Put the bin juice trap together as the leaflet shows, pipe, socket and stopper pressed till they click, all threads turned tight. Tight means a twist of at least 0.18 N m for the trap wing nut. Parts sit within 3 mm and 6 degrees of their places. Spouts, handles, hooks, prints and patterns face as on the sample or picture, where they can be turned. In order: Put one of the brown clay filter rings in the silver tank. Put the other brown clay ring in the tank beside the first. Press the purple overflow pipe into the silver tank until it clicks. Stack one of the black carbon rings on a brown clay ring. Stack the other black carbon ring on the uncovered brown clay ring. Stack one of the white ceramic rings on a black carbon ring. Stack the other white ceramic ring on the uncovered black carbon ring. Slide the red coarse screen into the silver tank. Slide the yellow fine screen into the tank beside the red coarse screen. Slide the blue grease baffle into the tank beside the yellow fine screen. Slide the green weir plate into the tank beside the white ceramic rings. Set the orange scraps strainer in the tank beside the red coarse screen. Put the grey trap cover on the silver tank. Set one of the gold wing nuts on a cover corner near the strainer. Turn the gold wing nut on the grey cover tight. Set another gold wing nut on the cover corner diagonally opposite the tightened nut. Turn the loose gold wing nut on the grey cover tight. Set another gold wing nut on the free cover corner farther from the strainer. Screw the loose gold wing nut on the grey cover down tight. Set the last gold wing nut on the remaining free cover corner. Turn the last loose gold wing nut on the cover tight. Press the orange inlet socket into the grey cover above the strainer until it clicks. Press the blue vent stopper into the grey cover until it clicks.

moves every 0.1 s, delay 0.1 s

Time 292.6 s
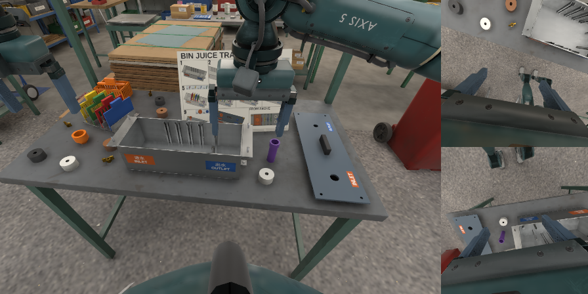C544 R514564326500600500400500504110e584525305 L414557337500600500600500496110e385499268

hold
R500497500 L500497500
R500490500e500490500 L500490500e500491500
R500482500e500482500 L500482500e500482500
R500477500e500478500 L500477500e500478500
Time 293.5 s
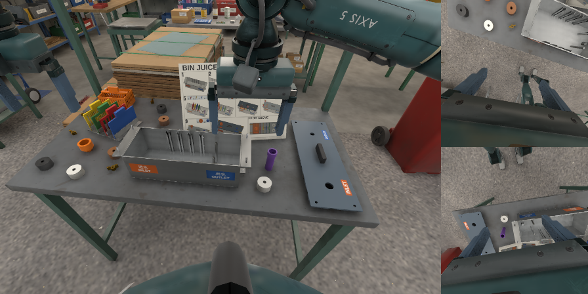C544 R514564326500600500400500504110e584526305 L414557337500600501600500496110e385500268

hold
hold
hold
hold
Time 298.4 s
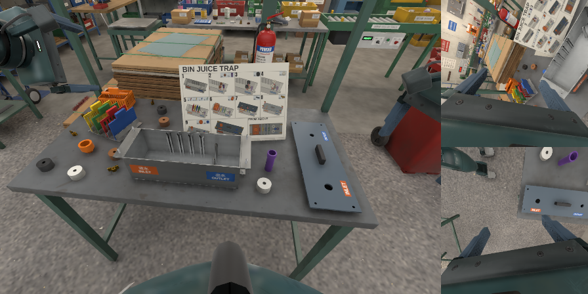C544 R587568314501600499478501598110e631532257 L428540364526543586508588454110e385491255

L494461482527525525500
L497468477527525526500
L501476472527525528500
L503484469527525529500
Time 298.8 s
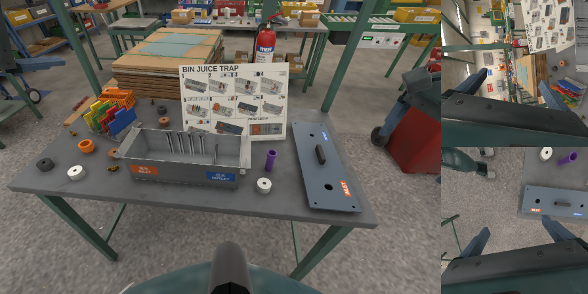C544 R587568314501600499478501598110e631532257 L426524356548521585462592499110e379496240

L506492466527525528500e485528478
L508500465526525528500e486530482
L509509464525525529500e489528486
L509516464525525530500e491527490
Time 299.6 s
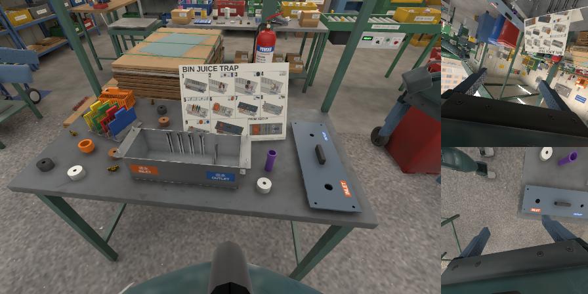C544 R587568314501600499478501598110e631532257 L433532325585527546451505587110e369519227

L501535474520527527500e494524506
L497536476519527526500e495523507
L494535479517527526500e496520511
L491533483515527525500e497515514
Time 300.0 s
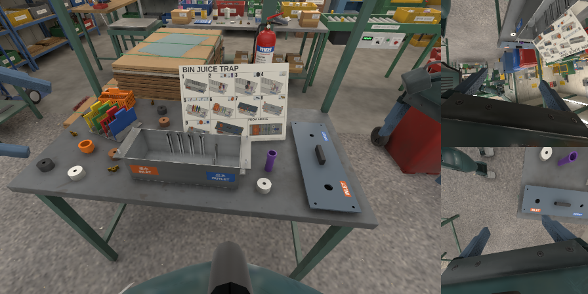C544 R587568314501600500478501598110e631532257 L433547314583551524495464593110e367529229

L488531487514526524500e497514514
L485529489512525524500e498511513
L483524491511524523500e498508514
L481520494509522522500e498507514
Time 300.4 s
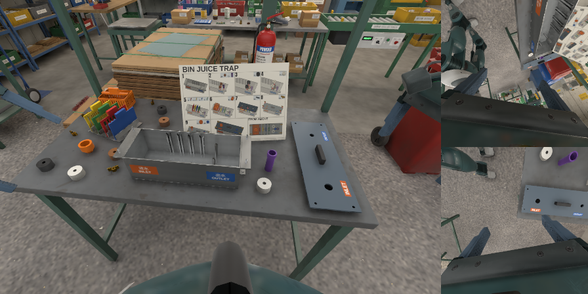C544 R587568314501600499478501598110e631532257 L428560309565575508545453576110e366535234

L479517497508521521500e499505514
L479513499506519520500e499503514
L479510500504517519500e499502513
L479507500503515517500e500501512
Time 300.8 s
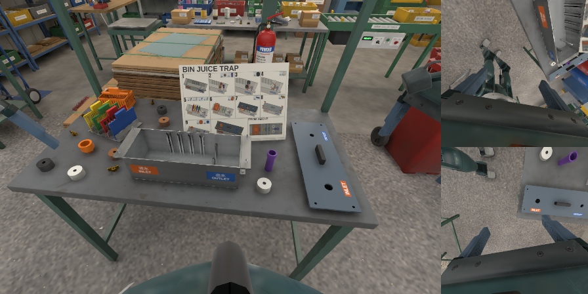C544 R587568314501600500478501598110e631532257 L419567308540592502578465552110e366538240

L480504501503514516500
L482501502502512515500
L484500502501510513500
L485499501501509511500
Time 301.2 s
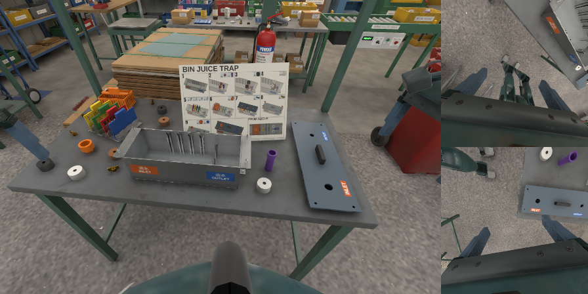C544 R587568314501600500478501598110e631532257 L410568309517598500593483534110e366538245

L487498501501508510500
L490497501500505508500
L492498501500504506500
L494499501500503504500
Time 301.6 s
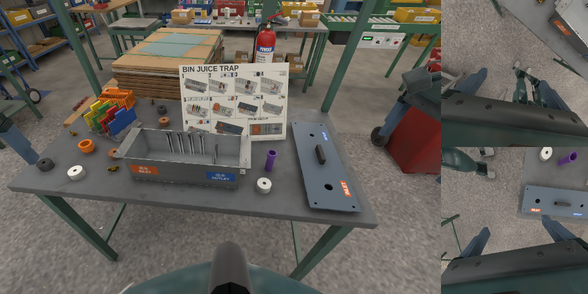C544 R587568314501600500478501598110e631532257 L405567310504600500597496524110e366538247

L497499500
L499499500500500501500
hold
hold
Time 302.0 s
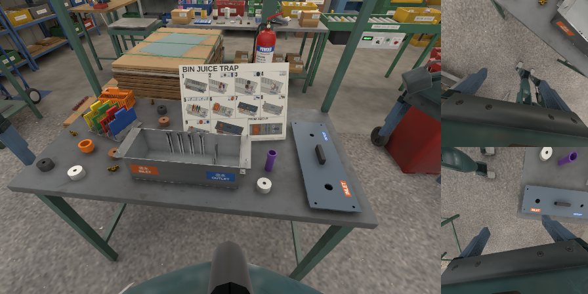C544 R587568314501600500478501598110e631532257 L404567310501600500598499522110e367538248

B502501498
B508506493
B518512485
B528518476
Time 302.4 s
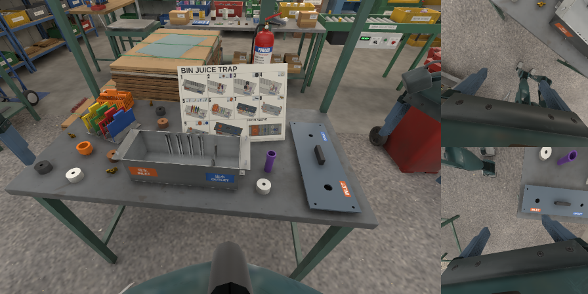C544 R587568314501600500478500598110e631532257 L404567310500600501598499522110e367538247

L499502503 B536523469
B542528464
B546531461
B549532458
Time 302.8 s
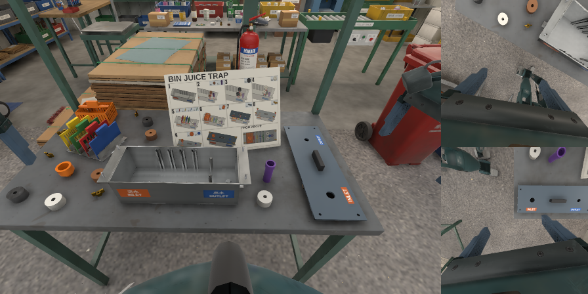C544 R587568314501600500478500598110e632532256 L404567310501600500598499522110e368538244

B550532457
B549531458
B547530459
B542527463
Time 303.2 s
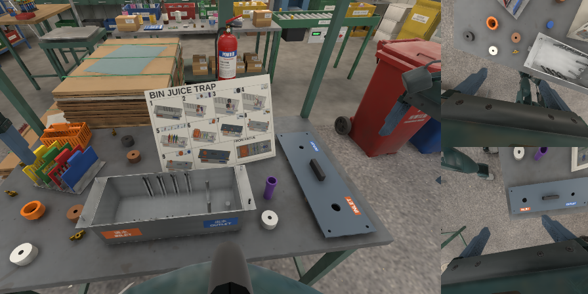C544 R587568314501600500478501598110e633532256 L404567310501600500598499522110e368538243

B535523470
B527518476
B519512483
B509506492
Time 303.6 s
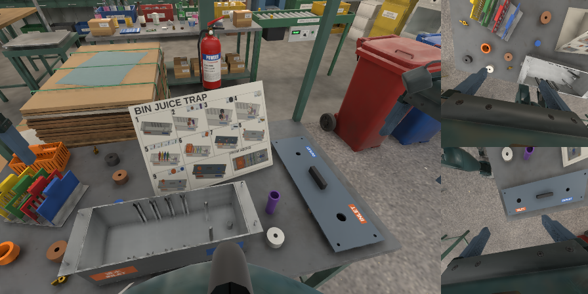C544 R587568314501600499478501598110e632532256 L404567310501600500598499522110e367538246

hold
hold
hold
hold
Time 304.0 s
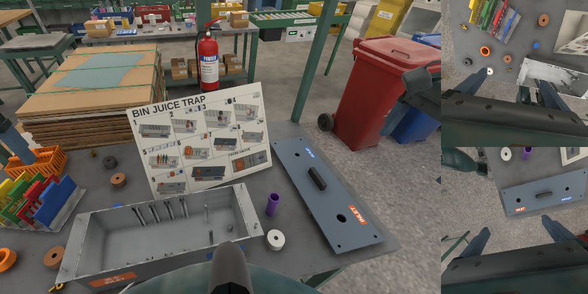C544 R587568314501600500478501598110e631532257 L404567310501600500598499522110e366538249

hold
hold
L500502499500500500460
L499513497500500500460
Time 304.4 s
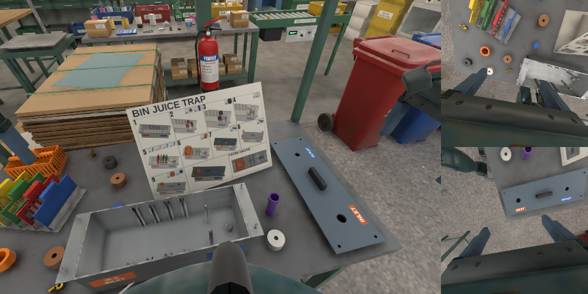C544 R587568314501600500478501598110e631532257 L404567310501600500598499522110e367538248

L497527494500500500460
L496539491500501500466
L495547490
L495550489
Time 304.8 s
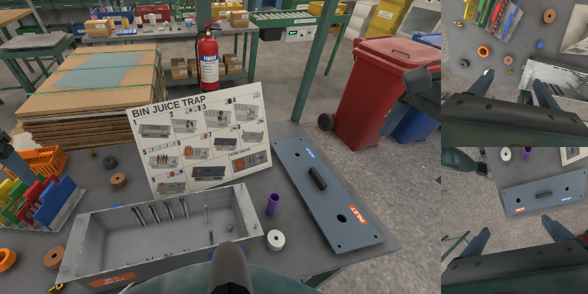C544 R587568314501600500478501598110e631532257 L403581307501600500598499521078e366538242

L495550489501500501500
L495549489
L495550489500501501500
L495549490
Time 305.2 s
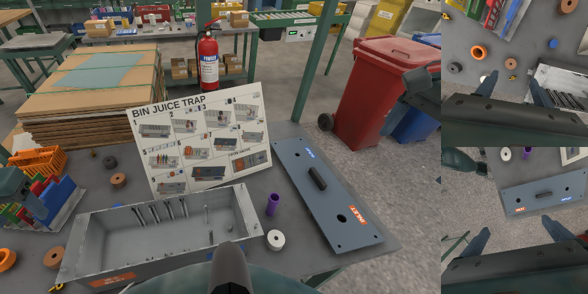C544 R587568314501600500478501598110e631532257 L400603302500600501598500521066e366537236

L495548490
L496539491
L497528493501501500500
L498514497
